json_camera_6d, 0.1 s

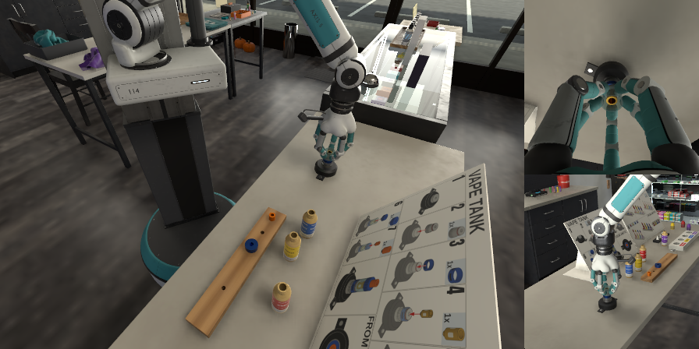R 210 -69 778, -2 73 69, 86 -34 38, 25, tips 0 -20 146, 20 -7 146, 13 17 146, -12 17 146, -19 -6 145. Camera 1434, 1 -73 -69
{"arm": {"position": [0.210, -0.069, 0.778], "rotation": [-0.510, -0.597, 0.619, 0.860, -0.341, 0.380], "gripper": 0.025, "thumb": [0.000, -0.020, 0.146], "index": [0.020, -0.007, 0.146], "middle": [0.013, 0.017, 0.146], "ring": [-0.012, 0.017, 0.146], "little": [-0.019, -0.006, 0.145]}}

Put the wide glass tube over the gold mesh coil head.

{"arm": {"position": [0.209, -0.068, 0.778], "rotation": [-0.508, -0.597, 0.621, 0.861, -0.341, 0.377], "gripper": 0.011, "thumb": [0.000, -0.021, 0.146], "index": [0.020, -0.006, 0.146], "middle": [0.012, 0.017, 0.146], "ring": [-0.012, 0.016, 0.146], "little": [-0.019, -0.007, 0.145]}}
